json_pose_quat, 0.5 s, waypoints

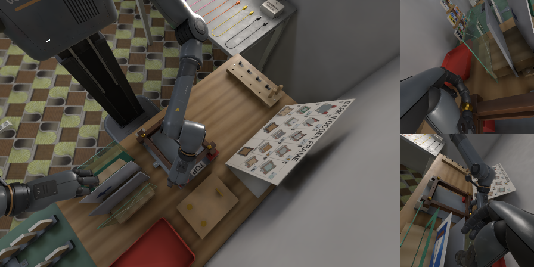R 455 -258 245, 0 1 -100, 34 94 1, 31, tips 17 23 123, 26 70 125, 6 70 124, -13 40 67. L 593 -40 70, 5 -5 -100, -45 89 -7, 4, tips 17 -31 107, 25 -57 109, 6 -45 64, -14 -43 56. Base. Camera 697 -61 805, -23 26 -94, 67 74 4
{"right": {"position": [0.455, -0.258, 0.245], "rotation": [0.000, -0.171, -0.985, -0.006], "gripper": 0.031, "thumb": [0.017, 0.023, 0.123], "index": [0.026, 0.070, 0.125], "middle": [0.006, 0.070, 0.124], "ring": [-0.013, 0.040, 0.067]}, "left": {"position": [0.593, -0.040, 0.070], "rotation": [0.020, -0.230, 0.973, -0.030], "gripper": 0.004, "thumb": [0.017, -0.031, 0.107], "index": [0.025, -0.057, 0.109], "middle": [0.006, -0.045, 0.064], "ring": [-0.014, -0.043, 0.056]}, "base": [0.000, 0.000, 0.000]}

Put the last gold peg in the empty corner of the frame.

{"right": {"gripper": 0.030, "thumb": [0.017, 0.024, 0.124], "index": [0.026, 0.071, 0.125], "middle": [0.006, 0.071, 0.124], "ring": [-0.013, 0.040, 0.068]}, "left": {"position": [0.593, -0.039, 0.084], "rotation": [0.001, -0.225, 0.974, 0.004], "gripper": 0.011, "thumb": [0.017, -0.026, 0.107], "index": [0.025, -0.063, 0.109], "ring": [-0.013, -0.043, 0.056]}}
